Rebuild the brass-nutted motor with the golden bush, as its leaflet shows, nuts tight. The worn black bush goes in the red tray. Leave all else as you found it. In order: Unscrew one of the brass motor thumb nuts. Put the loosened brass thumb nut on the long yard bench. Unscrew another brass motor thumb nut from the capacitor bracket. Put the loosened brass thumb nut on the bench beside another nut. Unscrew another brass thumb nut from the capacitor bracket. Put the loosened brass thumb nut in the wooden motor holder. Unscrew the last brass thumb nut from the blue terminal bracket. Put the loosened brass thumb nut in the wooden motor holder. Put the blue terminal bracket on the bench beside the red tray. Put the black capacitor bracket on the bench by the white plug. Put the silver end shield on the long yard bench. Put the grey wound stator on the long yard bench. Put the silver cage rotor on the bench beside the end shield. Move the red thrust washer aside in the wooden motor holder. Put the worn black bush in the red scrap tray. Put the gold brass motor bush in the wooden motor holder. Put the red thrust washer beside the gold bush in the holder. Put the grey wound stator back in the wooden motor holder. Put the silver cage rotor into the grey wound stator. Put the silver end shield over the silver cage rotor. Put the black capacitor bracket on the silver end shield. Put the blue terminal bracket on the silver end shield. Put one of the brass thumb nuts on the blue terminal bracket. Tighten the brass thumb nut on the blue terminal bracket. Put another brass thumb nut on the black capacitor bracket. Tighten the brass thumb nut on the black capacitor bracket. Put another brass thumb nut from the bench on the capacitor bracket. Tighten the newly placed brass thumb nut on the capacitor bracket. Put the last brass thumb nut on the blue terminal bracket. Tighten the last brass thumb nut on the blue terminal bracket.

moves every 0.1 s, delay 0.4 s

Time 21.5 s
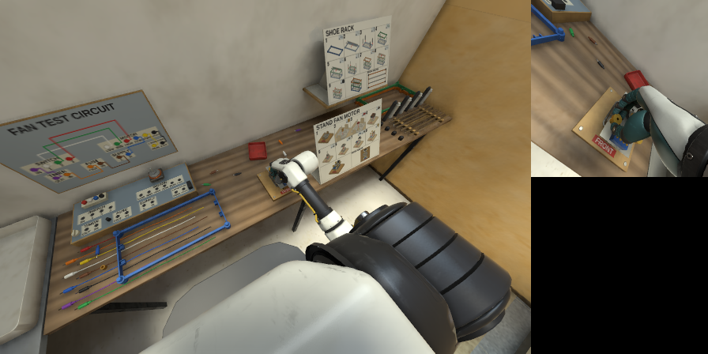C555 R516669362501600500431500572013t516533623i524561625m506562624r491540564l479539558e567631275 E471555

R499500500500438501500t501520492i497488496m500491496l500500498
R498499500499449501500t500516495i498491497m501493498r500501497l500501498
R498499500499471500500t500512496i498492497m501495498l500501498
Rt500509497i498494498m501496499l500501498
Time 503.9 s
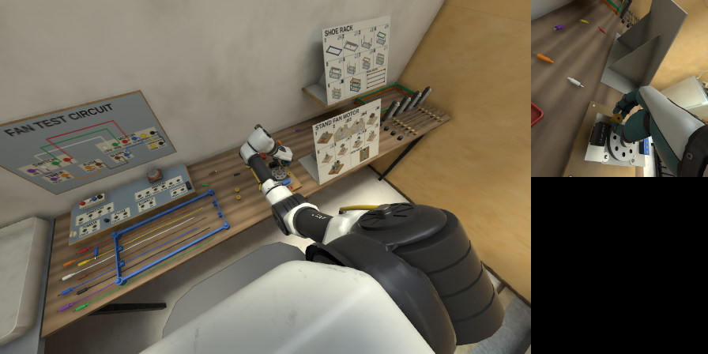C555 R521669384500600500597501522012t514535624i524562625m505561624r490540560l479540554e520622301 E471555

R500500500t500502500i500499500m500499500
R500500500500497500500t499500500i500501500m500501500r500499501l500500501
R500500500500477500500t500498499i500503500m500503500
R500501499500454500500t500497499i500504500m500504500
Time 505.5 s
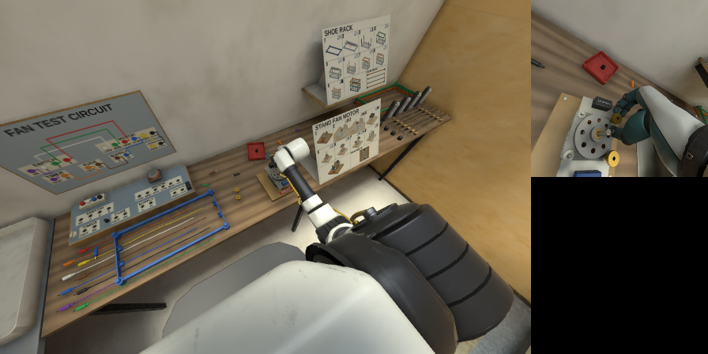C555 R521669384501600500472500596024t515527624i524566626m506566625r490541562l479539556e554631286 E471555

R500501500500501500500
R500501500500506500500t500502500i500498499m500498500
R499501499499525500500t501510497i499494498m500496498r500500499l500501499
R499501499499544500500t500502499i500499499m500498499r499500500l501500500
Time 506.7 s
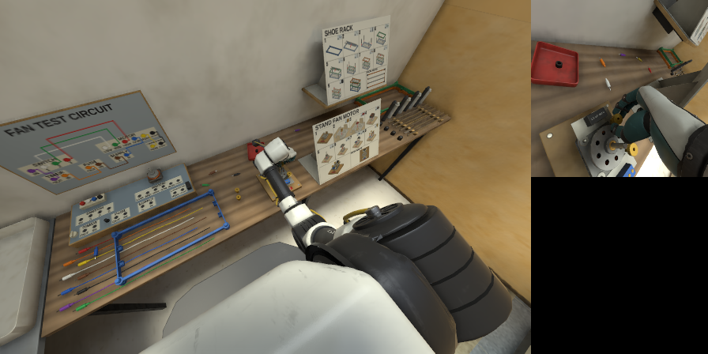C555 R521669384499600499556501583014t514533624i524562625m506562625r490541565l479539559e533632288 E471555

R500499499500506500500t504512496i499495498m500496498r500501497l500500498
R500499499500501500500t503510497i499496499m500496499l500500498
R500500499t502506498i499497499m500498499r500501497l500500498
Rt501504499i499498499m500499499r500500499
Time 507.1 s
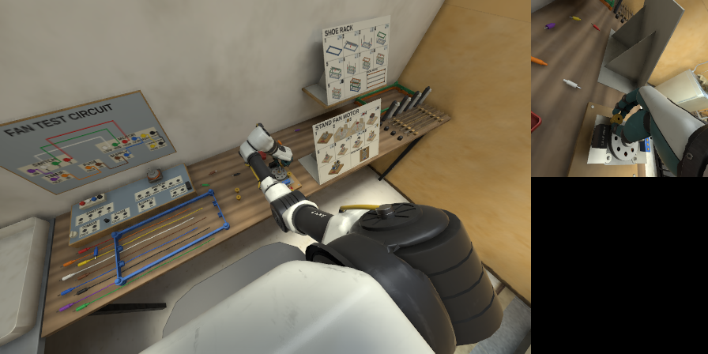C555 R521669384500600500598500517012t514533624i524561625m506561624r490540561l479539556e520621302 E471555

R500500499500499500500t500501500i500499500m500499500r500500501l500500501
R500500499500490500500t500499500i500501500m500501500
R500500499500467500500t500497500i500504500m500504500r500500501
R500501499500447500500
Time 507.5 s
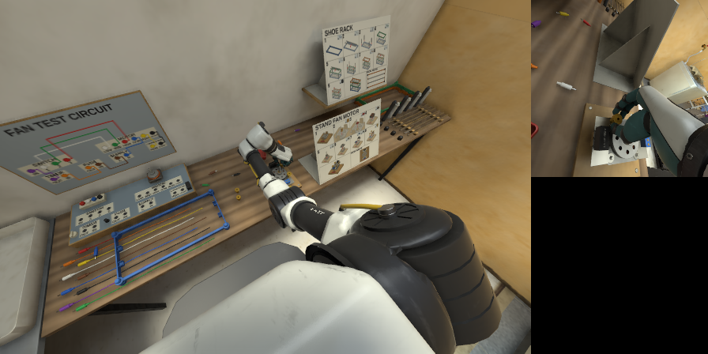C555 R521669384500600500599500513014t515532624i524562625m506562625r490541557l479540552e519620303 E471555

R500501498500438500500i500502500m500502500
R500500498500435500500
R500500498500435500500r500500502l501500502
R500500499501437501500t500499500r500499504l501499504
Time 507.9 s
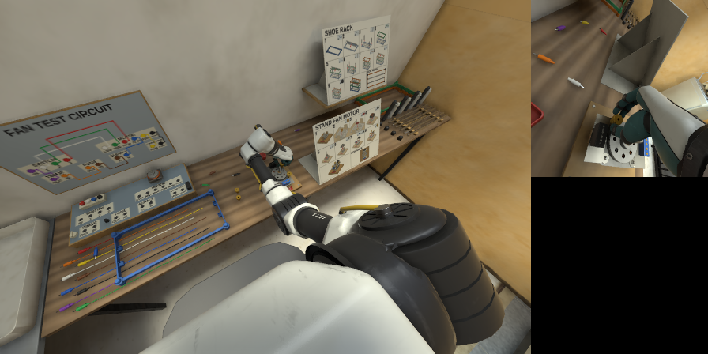C555 R521669384500600499587500549021t515529624i524565625m506565625r490541559l478540554e524627295 E471555

R500500499501439501500i500501500m500501500r500499504
R500500499501446501500r500500504l500500503
R499500499500464501500t500499500r500500502l500500502
Rr500500502
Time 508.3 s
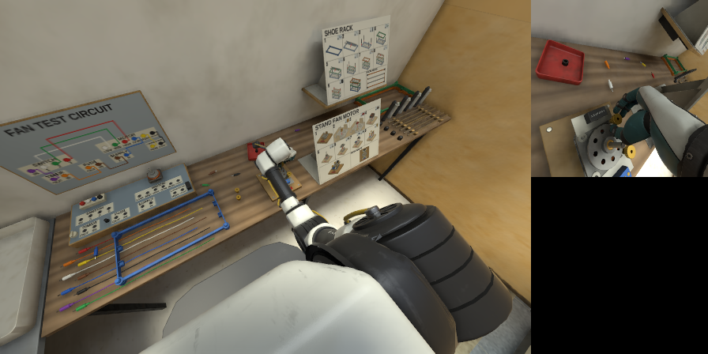C555 R521669384501600499528501596021t515529624i524565625m506565625r490541560l479540555e537633286 E471555

Rl500500501
Rr500500501
hold
Rt500504500i500496500m500496500
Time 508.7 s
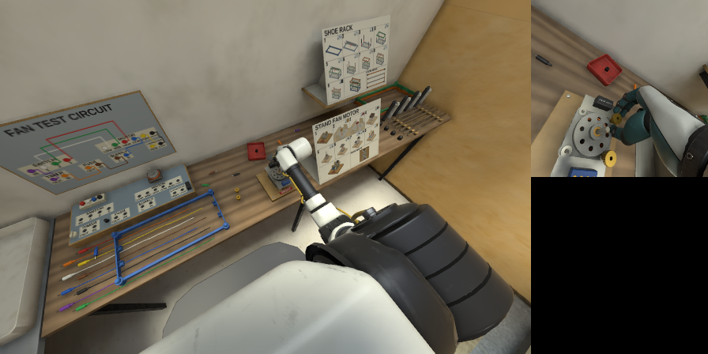C555 R521669384501600500467500594023t515528624i524566625m506566625r490540565l479539559e555631286 E471555

R500501500500501500500
R499501500500513500500i500496500m500496500
R499501499500533500500t501510497i499496499m500495498r500500499l500500499
R498501499500549500500t503524491i498489496m500490495r500500497l501500498
R498501499500559499500t505534484i497483493m499484492l501500497
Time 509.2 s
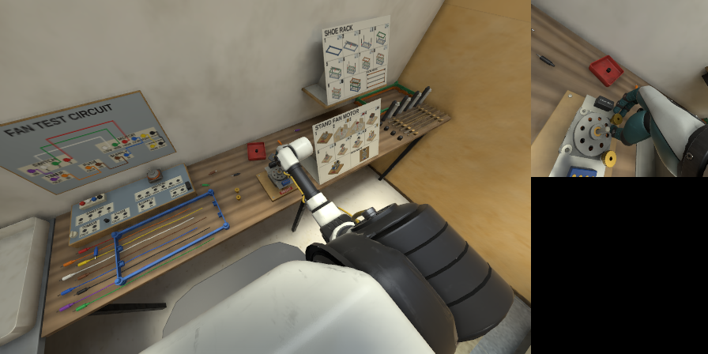C555 R521669384500600500467500594020t515529624i524564625m506565625r490540566l479539559e556631286 E471555

R499500500500564499500t504531485m499486493r500500497
R499500501500565498500t504530486i497483494m499486494r500500497l501500497
R499500501500565498500t504528487i497484494m500487494r500500497
R499500501500565498500t503525490i498487496m501489496r500500497l500500498
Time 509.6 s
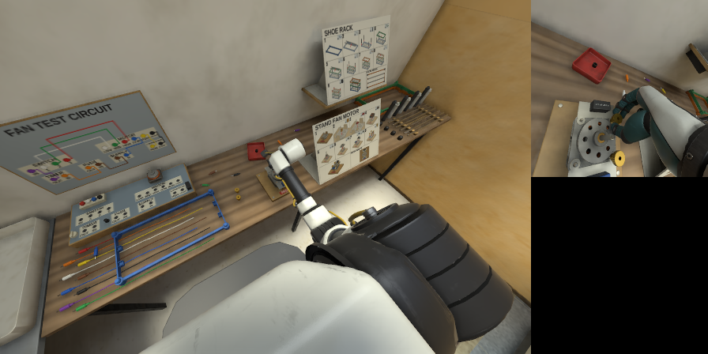C555 R521669384499600499503501600013t515534623i524562625m506561624r490540564l479539558e547633284 E471555

R500500500500558499500t503520493i498490497m501492497r500500497l500500498
R500499499500536499500t503515495i499493498m501494498l500500498
Rt503510497i499495498m500496498r499501498l500501498
Rt502507498i499497499m500498499
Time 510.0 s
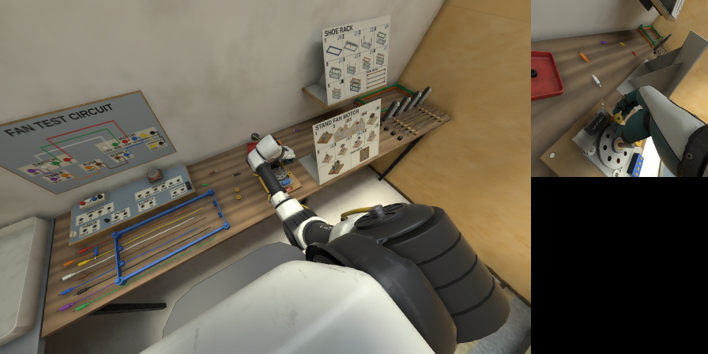C555 R521669384499600499579501561011t515535623i523561625m505560624r491540561l479539555e527629292 E471555

Rt501503499i499499499m500500499l500501499
Rt501502500m501500500r500501500l500501500
Rt500501500i500499500m500499500
R500500499500498500500t500501500i501500500m500499500r500499500l500499500
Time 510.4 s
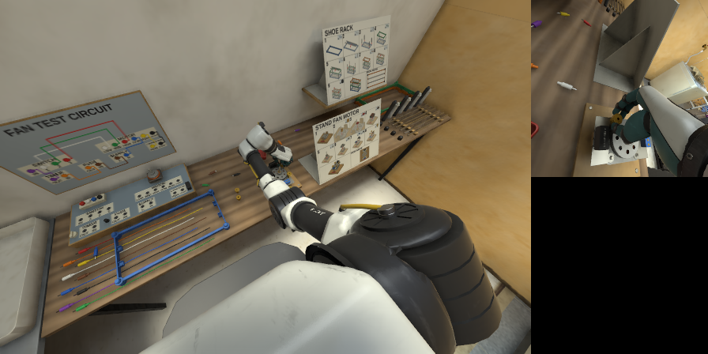C555 R521669384500600500599500513013t515533624i524561625m506561625r490540558l479539553e519620303 E471555

R500501499500481500500t500498500i500502500m500502500r500499500
R500501499500458500500t500497500i500503500m500503500
R500501499500441500500
R500500498500436500500i500501500
R500500498501435500500m500501500r500500502l501500502
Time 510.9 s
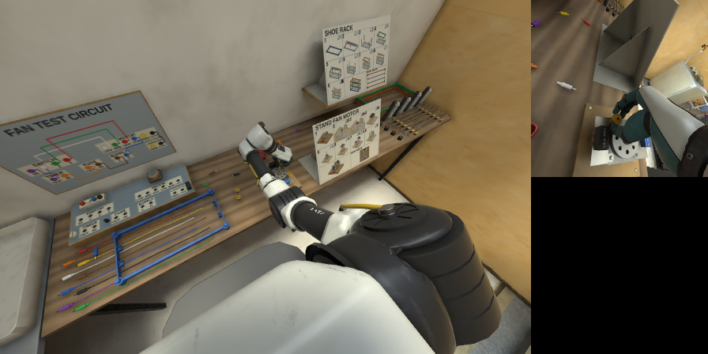C555 R521669384500600500599500513016t515532624i524563625m506562625r490541557l478541552e519620303 E471555

R500500499501435501500t500499500m500501500l501500503
R500500499501437501500i500501500m500501500r500501505l501499503
R500500500500441501500m500501500r500500504l500500505
R500500499500453501500r500499503l500500504
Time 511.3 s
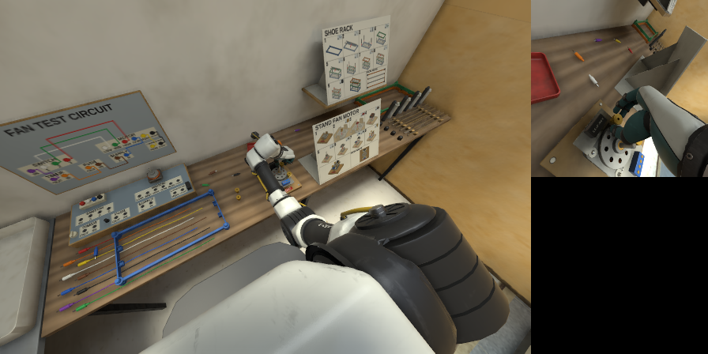C555 R521669384500600499568501573021t514529624i524565625m506565625r490540557l478539552e530630290 E471555

R499500500501473501500t501499500r500499503
Rr500500502l500500502
Rr500500502
hold
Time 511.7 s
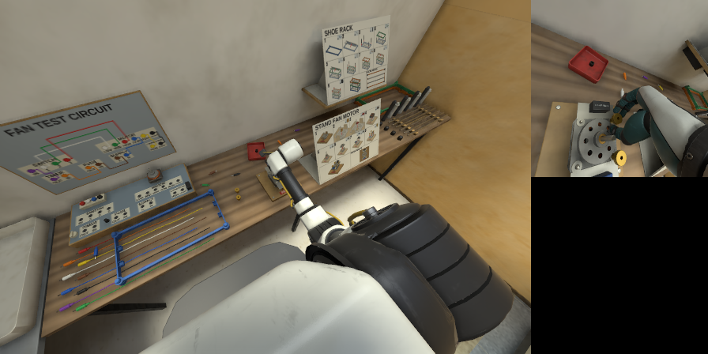C555 R521669384501600500489501599023t514528624i524566625m506566625r490541562l479539556e550632285 E471555

Rt500504500i500496500m500496500r500500501
hold
R500501499499504500500t500504500i500496500m500496500
R499501499499521500500t501510497i499496499m500496498r500501500l501500499
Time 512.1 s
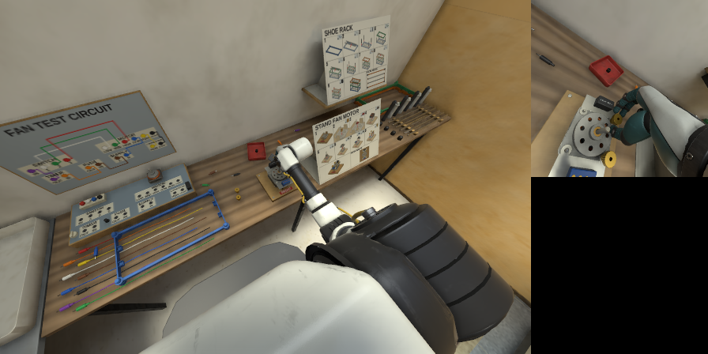C555 R521669384501600501466499594024t515527624i524566625m506566625r490540565l478539559e556631286 E471555

R499501499500540500500t502523491i498490496m499489495r500501498l501500497
R498501499500554499500t504533485i497484494m499485493r500500497
R498500500500561499500t504529487i497485494r500500497l501500497
R498500501500565499500t504529487i497484494r500500497l501500497
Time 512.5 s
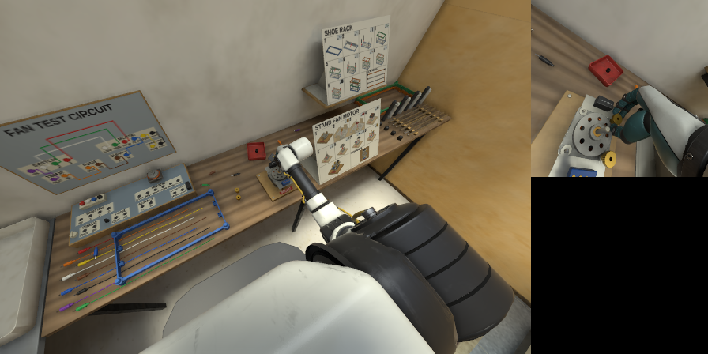C555 R521669384500600500468500595017t515531624i524563625m506563625r490540566l478539560e556631286 E471555

R499500501500565499500t503527488i497485495m500488495r500500497
R499500501500565498500t503524490i498487496m500490496r500500497l500500498
R499500500500564498500t503520492i499490497m501492497r500500497l500500498
R500499500500550498500t502515495i499493498m501495498l500501498
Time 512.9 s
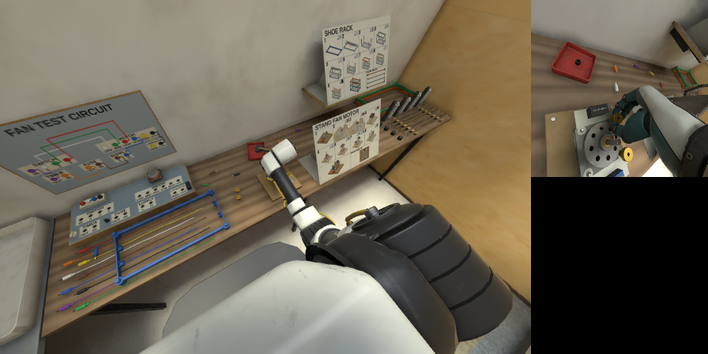C555 R521669384499600499543501590011t515535623i524562625m505560624r490540563l479539556e534632287 E471555

R500499500500526499500t502510497i499495499m501496499r500501498l500501498
Rt502507498i499497499m500497499
Rt503504499i499498499m500498499r499501499l500501499
Rt503502499i499499499m500499499r499502499
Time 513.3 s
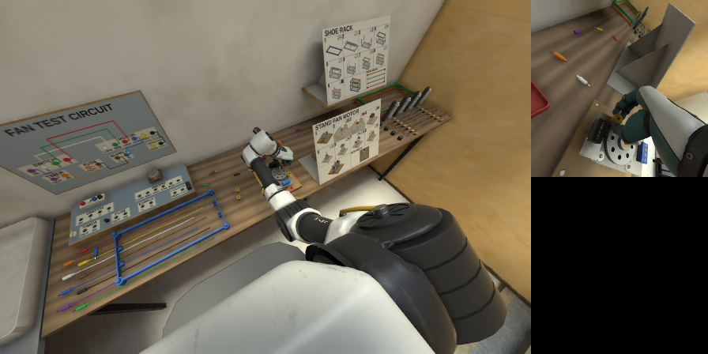C555 R521669384499600500594501534011t514534623i524561625m505560624r491540559l479539554e522625299 E471555

R500500499t501501500i499500500m500500499r500501500l500501500
R500500499500499500500t500501500i500499500m500500501r501500500l500500501
R500500499500493500500t499500500i500501500m500501500l500499500
R499501499500472500500t499498500i501503500m500503500r500499500
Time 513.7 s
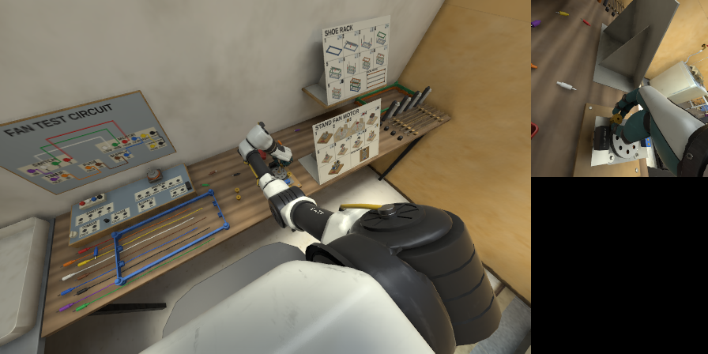C555 R521669384500600500599500512014t514533624i524562625m506561625r490541557l479540552e519620304 E471555

R499501499500451500500t500498500m500504500
R500501498500438500500
R501500498500435500500t500499500i500501500r500500502l501500502
R501500498500435500500t501499500i499501500r500499504l501499503
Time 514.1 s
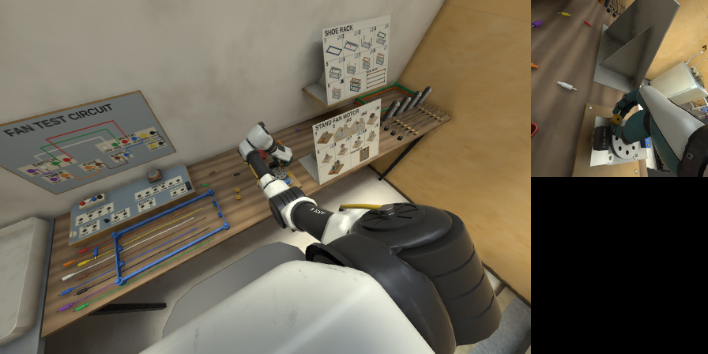C555 R521669384500600500599500516016t514531624i524562625m506562625r491541557l478541552e519621303 E471555

R500500499501436501500t501498500
R500500499501439501500l500499505
R500500499501443501500r499501504
R499500499500460501500l500500503
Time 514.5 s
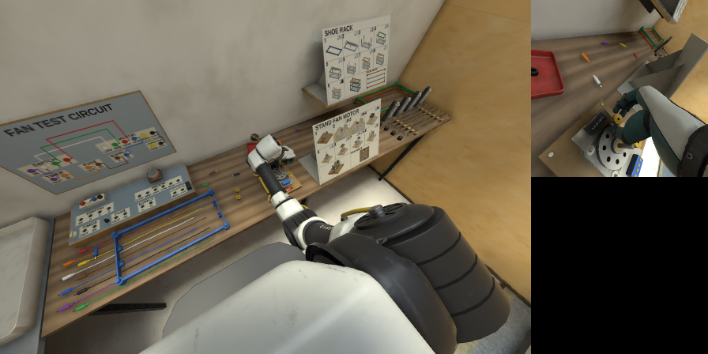C555 R521669384501600499552501585022t514529624i525565625m506566625r491541558l479540553e536632286 E471555

Rr500501503l500500502
R498500500500496501500r500500502
hold
hold
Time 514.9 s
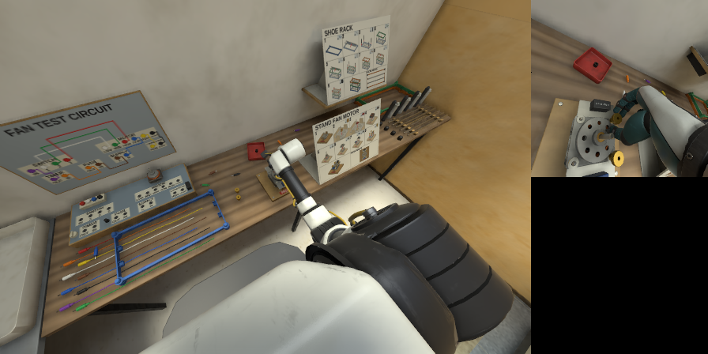C555 R521669384501600500482500598024t515527624i524566625m506566625r490540562l479539557e552632285 E471555

R500501499t500504500i500496500m500496500
R500502499500504500500
R499501499500522500500t500504500i500496500
R499501499500542500500t501510497i499496498m500495497r500500499
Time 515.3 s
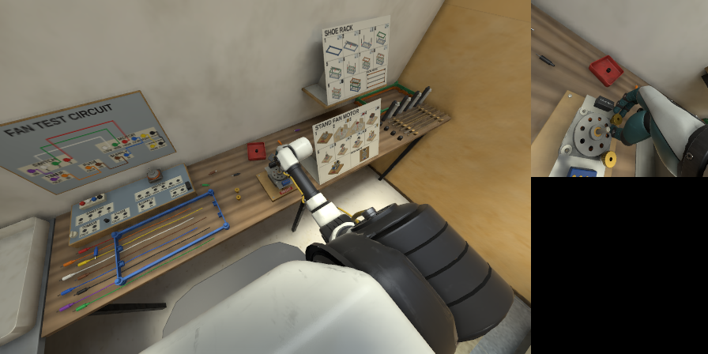C555 R521669384501600501467500594024t515527624i524566625m506566625r490540566l479539559e556631286 E471555

R498501499500556500500t502523491i498490496m499489494r500500497l501501498
R499501500500562499500t504528487i498486494m499486493
R499500500500565499500t504530486i498484494m499485493r500500497l501501497
R499500501500565499500t504532484i497483494m500484493r500500497
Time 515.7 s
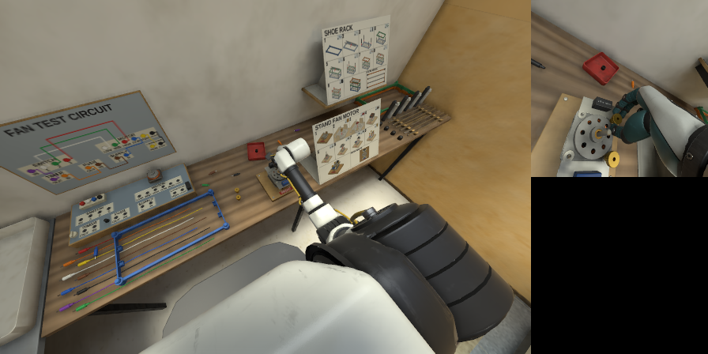C555 R521669384500600500485500599017t515531624i524563625m506563626r490540566l479539559e553632285 E471555

R499500501500565498500t504531485m500486494l500500498
R499499501500565498500t504529487i497486495m500488495r500500497l500500498
R500499500500548498500t503524490i498489496m499490496l500500498
R500499500500524499500t502517493i498492497m500493497r500501497l500501498
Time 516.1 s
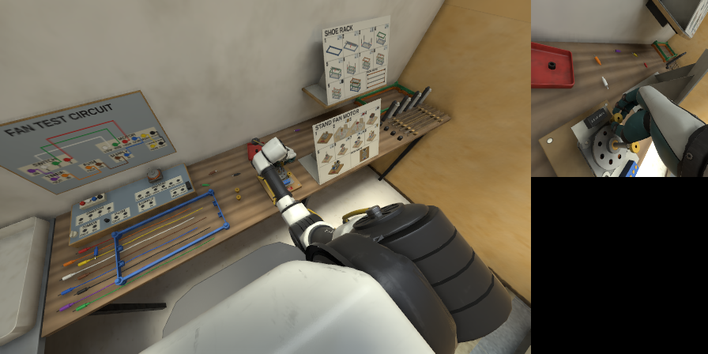C555 R521669384499600500563501578011t515535623i525561624m505560624r490541562l479540556e534632287 E471555

Rt502511496i498495498m500496498r500501497l500501498
Rt502507498i498497499m501498499l500501498
Rt502504499i499498499m501499499r500501498l500501498
Rt501503500i499499500m500499500r500501499l500500499
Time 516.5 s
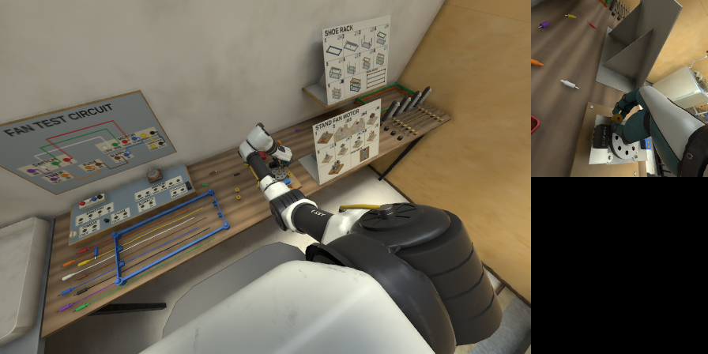C555 R521669384500600500599500515011t514534623i525561624m505560624r490540559l479540554e520622302 E471555

R500500499t500502500i500499500m500499500r500500501l500500501
R500500499500492500500t500500499i500501500m499501500
R500501499500470500500t500498499i501503500m500503500
R500501499500449500500
R500500498500438500500i500501500
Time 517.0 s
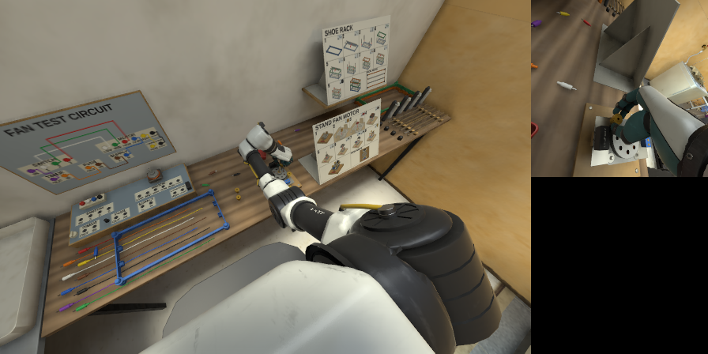C555 R521669384500600500599500513015t515532624i524562625m506561625r490542556l478541551e519620303 E471555

R500500498500436500500i500499500
R501500498500435500500
R500501499501435501500t500498501i499500500m500501500r500500502l501498503
R500500499501439501500i500501500
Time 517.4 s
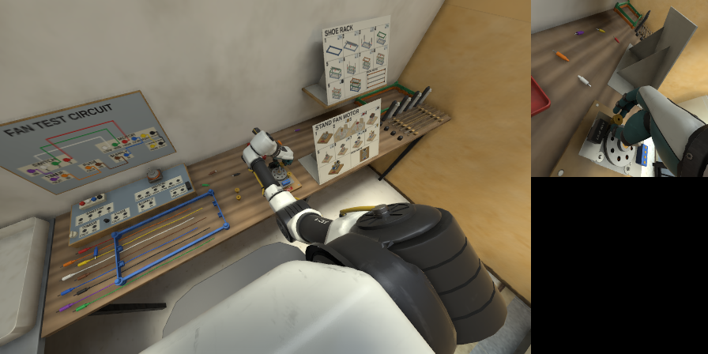C555 R521669384500600499583500556020t515530623i524565625m506564625r490542558l478541553e524626296 E471555

R499500499500444501500m500501500
R499500499500463501500i500501500r500500502l500500502
R499500500500483501500l500500502
R499501499500496501500m500501500r500500502
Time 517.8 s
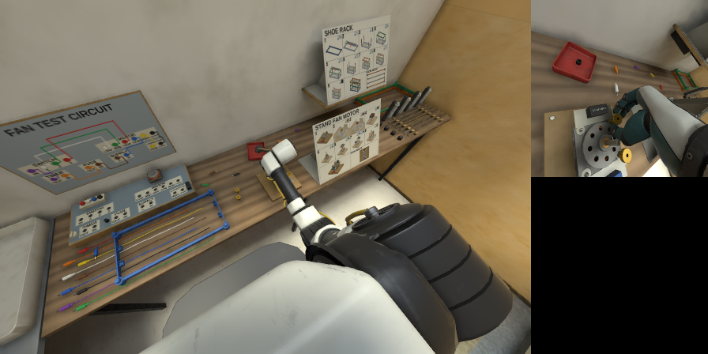C555 R521669384501600500509500600021t515529623i524564625m506565625r490541559l478540554e542633285 E471555

Rr500500502l500500502
hold
Rr499500502l500500502
Rt500504500i500497500m500496500r500499503
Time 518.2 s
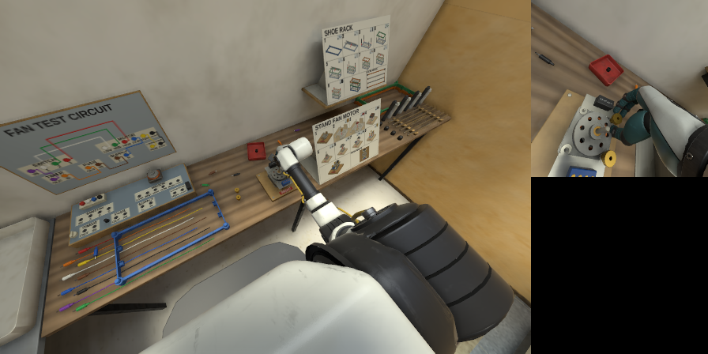C555 R521669384501600500466500594023t515528624i524565625m506566625r490541561l478539557e556631286 E471555

R499500500500501500500r500499503
R499500500500504500500i500497500m500496500
R499501499500520500500t501509497i499497499m500497498r499500500l501500500
R499501499500540500500t503524491i498490496m500490495r500500497l501500498
R498501499500555500500t505536482i497482493m499484492
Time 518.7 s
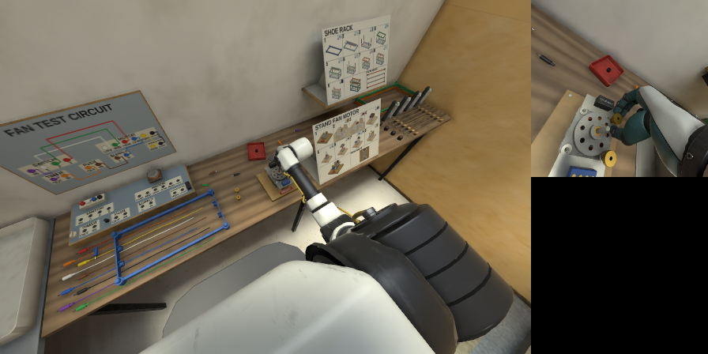C555 R521669384500600500466500594022t515528624i524565625m506566625r490541564l478539559e556631286 E471555

R498500500500561499500t506535482i497481492m499484492r500500497l501500497
R498500501500564499500t506535481i497481492r500500497
R499500501500566498500t505534482l501501498
R499500501500565498500t505530485i497483494m501488495r500500497l500500498
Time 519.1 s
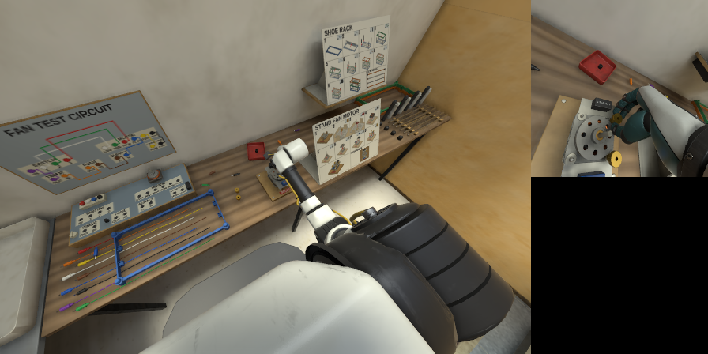C555 R521669384500600500502500600012t514534623i524563624m506561624r490540564l479539558e545633284 E471555

R500500501500565498500t504526488i498486495m501490496l500500498
R501499500500550499500t504522491i498489497m501492497r500501497l500500498
R501499500500526499500t503518493i499491497m500494497l500501498
Rt503514495i499493498m500496498r500501498l500501498
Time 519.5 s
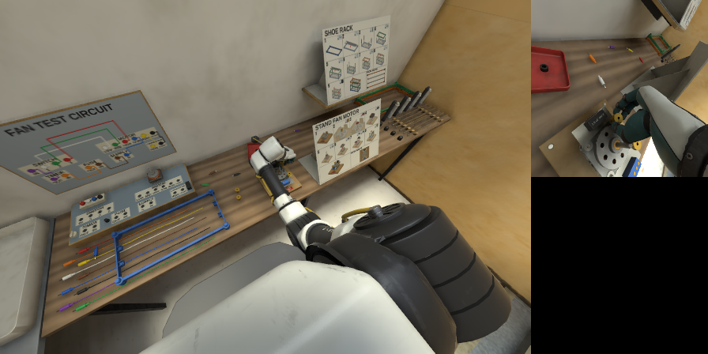C555 R521669384499600499578501563010t514535623i523562624m504560623r490540561l479540555e525628294 E471555

Rt502511496i499495498m500497498r500501498
Rt502509497m501498499l500501499
Rt502507498i499496499
R501500500500499500500t501502500i500499500m500499500r500500501
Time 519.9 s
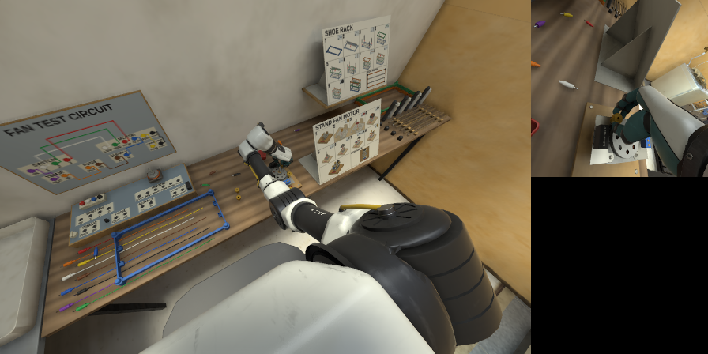C555 R521669384500600500599500513012t514534623i524562625m506561624r490541558l479540553e519621303 E471555

R500500500500493500500t500499500i500501500m499501500l500499501
R500500499500472500500t500498500i500503500m499503500
R500501499500450500500i500503500
R501501498500438500500i500501500
R501500498500436500500
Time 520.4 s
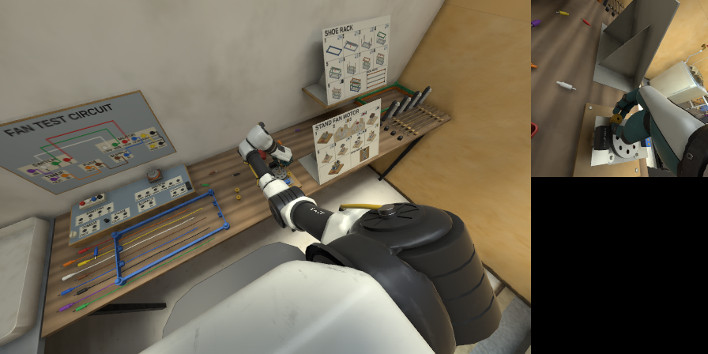C555 R521669384500600500599500513014t514533623i524562625m506561624r490542557l478541551e519620303 E471555

R500500498500435500500m500499500
R499500499501436501500
R500500499501439501500
R500500500500443501500t500499500m500501500r500499501l501500501
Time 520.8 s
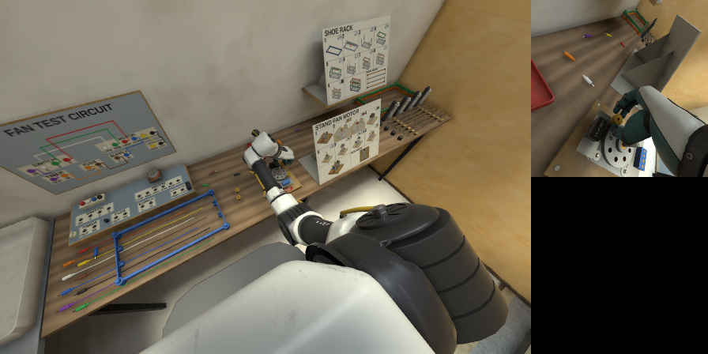C555 R521669384500600499577500564019t514530624i524565625m505564624r490542558l478540552e527629292 E471555

R499500500500460501500t500498500i500501500r500499503
R499500499500481501500r500500502l500500502
R499501499500495501500m501501501r500500503
Rt501499501i500501501m501502501r500500504l500500502
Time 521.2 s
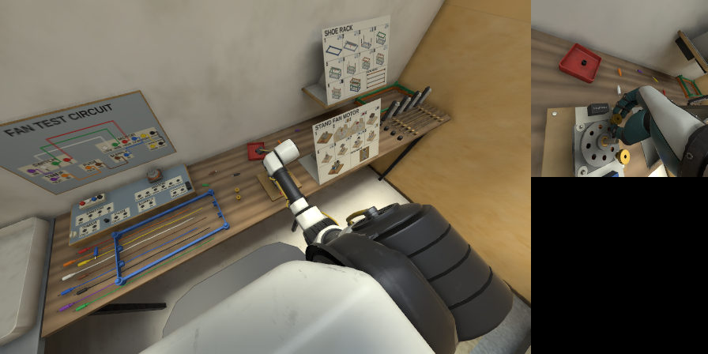C555 R521669384501600500502500600018t514530623i524564625m505563624r490542558l478540552e547633284 E471555

Rr500499505
Rr500499503l500500502
Rt500503500i500496500m500497500r499500503l501499504
Rt501510498i499495499m500496499r499500501
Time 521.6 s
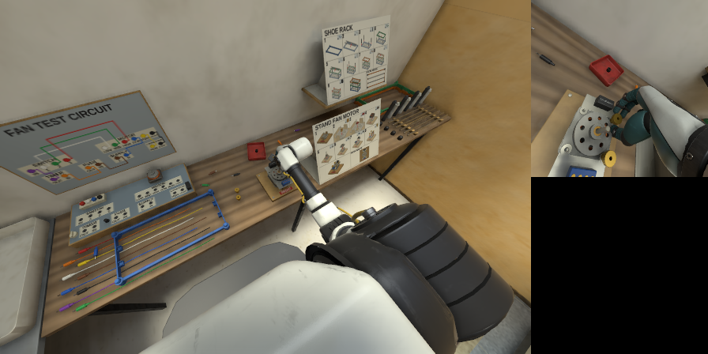C555 R521669384501600500466500594022t514528623i524565625m506565625r491541561l478540554e556631286 E471555

R499500499500503500500t500502500i500497500m500499500
R499501499500519500500t501511497i499494498m500495498r500500499
R499501499500538500500t503525490i498486495m500488495r500500497l500500498
R498501499500553500500t504531486i497483494m499486494
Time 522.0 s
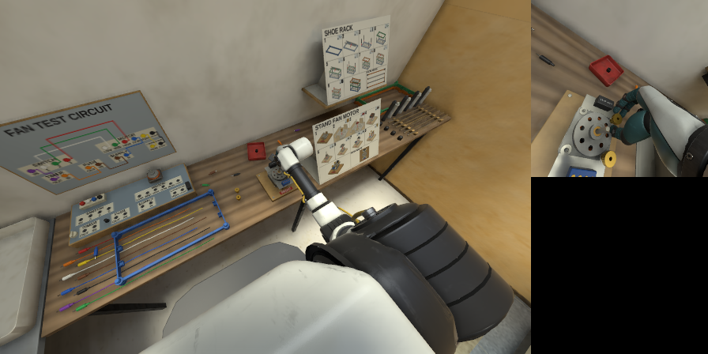C555 R521669384500600500466500594022t515528624i524565626m506565625r490540565l478540557e556631286 E471555

R498500500500561499500t505531486i497483494m499487494r500500497l501500497
R498500501500564499500i497483493m499487494r500500497
R499500501500564498500t504527488i497485494m500489495l501501498
R499500501500565498500t504522491i497489496m501492497r500500497l500500498
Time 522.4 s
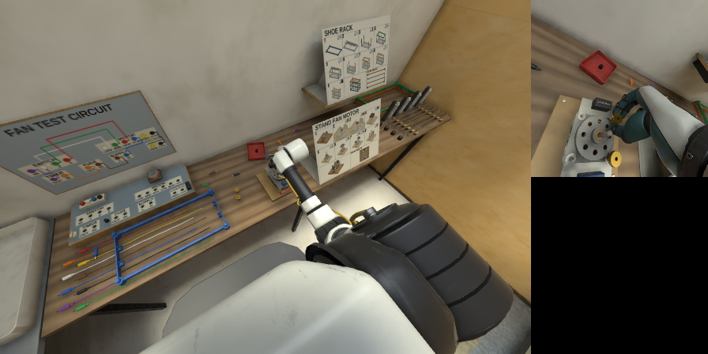C555 R521669384500600500491500600013t514534623i524562625m506561624r490540565l479539559e550632285 E471555

R499500500500565499500t504516494i498492497m501495498l500500498
R500500500500552499500t504512496i498494498m501497499r500501497l500500498
R500499499499528499500t504508498i499496499m500498500r500501497l500501498
R500499499499510499500t504506499m500499500l500501498
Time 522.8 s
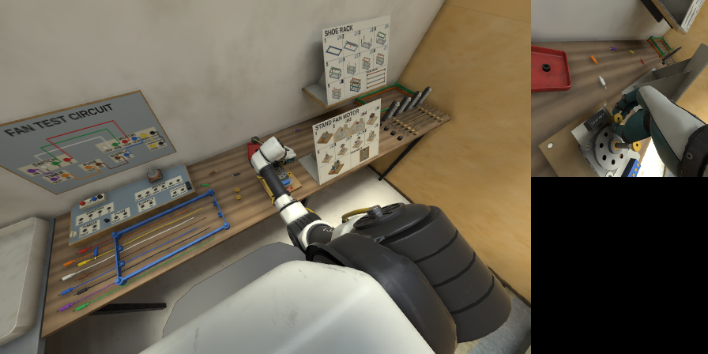C555 R521669384499600500576501565011t513534623i524560625m505560624r490540561l479540555e526628294 E471555

R500500499r500501498
Rt503505499i499497499m500500499l500501499
Rt502504499i499498499r500501500
R500500500500499500500t500501500i500499500m500499500
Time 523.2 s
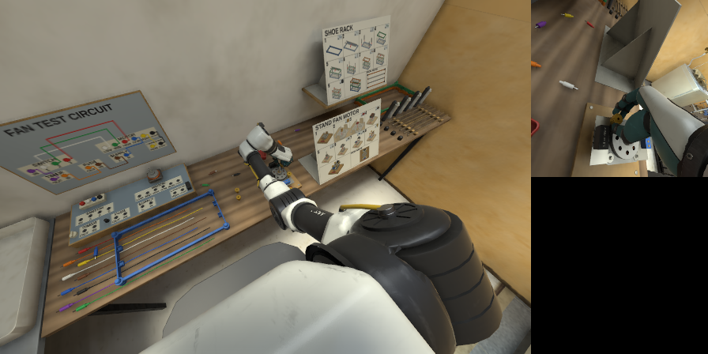C555 R521669384500600500599500514013t514533623i524561625m506561624r490540558l479540553e519621303 E471555

R500500500500494500500t500499500i500501500m500501501r500499501l500499501
R500501499500474501500t500497500i500503500m500503501
R500501499500452501500t500497500i500504500m500504500
R500501498500439500500i500503500
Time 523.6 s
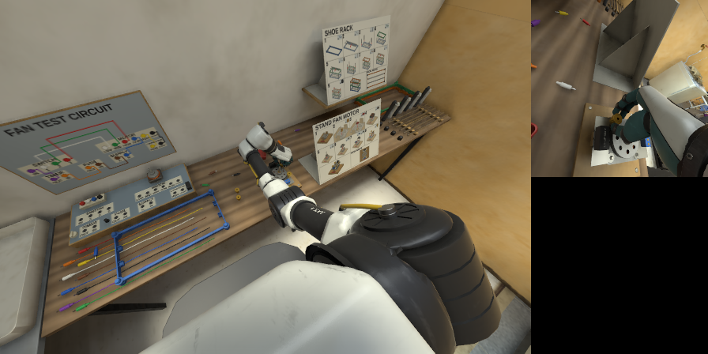C555 R521669384500600499599500512015t515532624i524562625m506562624r490541557l478541551e519620304 E471555

R500500498501436500500i500501500m500501500
R500500498501436500500t500499500r500500502l501500502
R500500499501435500500r500500504
R500500499501438501500t501499500r500499504l501499505
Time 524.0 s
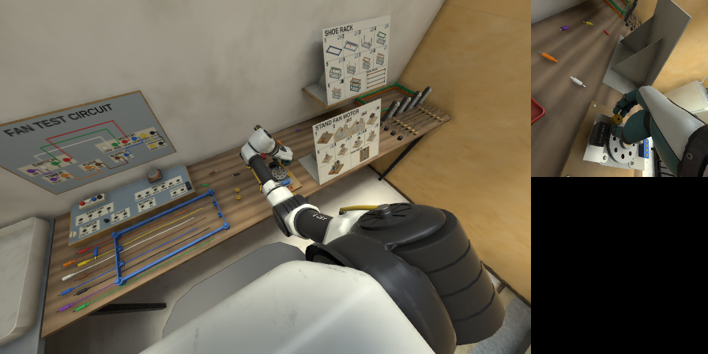C555 R521669384499600499590501543020t514530624i524565625m506565625r490540558l478540552e523626297 E471555

R500500499500441501500m500501500r500501504
R499500499500458501500i500501500r500501503l500499504
R499500499500479501500r500501503
Rl500500502
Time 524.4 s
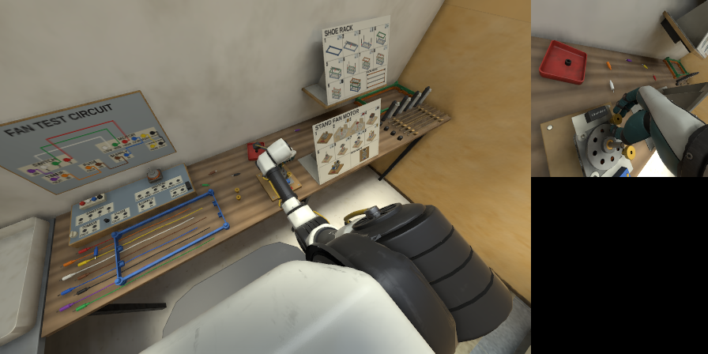C555 R521669384501600499524500597022t514528624i524566625m506566625r490540560l479540554e541633285 E471555

hold
Rr500499501
Rt500504500i500496500m500496500
R500501500500501500500
